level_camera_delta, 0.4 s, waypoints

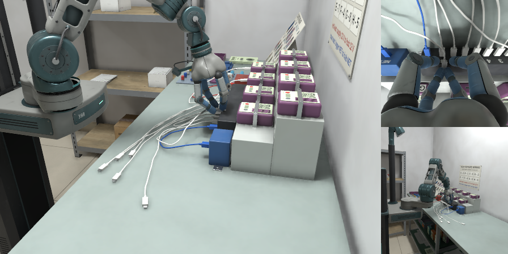R 86 380 943, 33 94 -8, 82 -24 52, 18, tips 0 -28 158, 28 0 158, 0 9 158, -10 0 159. Base. Camera 1276, 0 44 90, 100 1 0

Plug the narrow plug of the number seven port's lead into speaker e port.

R499504500493499474485i499500500m500485492r516500491 B500500500
